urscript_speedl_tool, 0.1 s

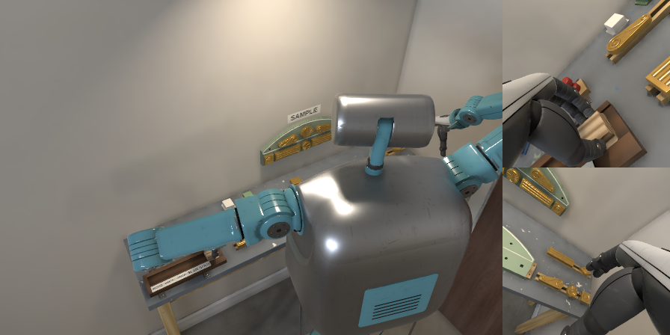R 604 852 1095, 0 100 0, -23 0 97, 96, tips 15 -12 123, 21 106 124, 4 106 125. L -188 1114 855, -1 100 0, 47 0 -88, 30, tips 15 -26 124, 23 -71 125, 7 -71 125. Base. Camera 1151, -3 65 76, 100 4 0

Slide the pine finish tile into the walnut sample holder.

speedl(in_tool([0.000, 0.000, 0.000, 0.00, 0.00, 0.00]), a=5) # right
rq_move(0) # right
set_thumb([0.000, 0.000, 0.000]) # right
set_index([0.000, 0.000, 0.000]) # right
set_middle([0.000, 0.000, 0.000]) # right
speedl(in_tool([-0.086, 0.000, -0.004, 0.00, 0.00, 0.00]), a=5) # left
rq_move(216) # left
set_thumb([0.000, 0.000, 0.000]) # left
set_index([0.000, 0.000, 0.000]) # left
set_middle([0.000, 0.000, 0.000]) # left
set_base([0.000, 0.000, 0.00])
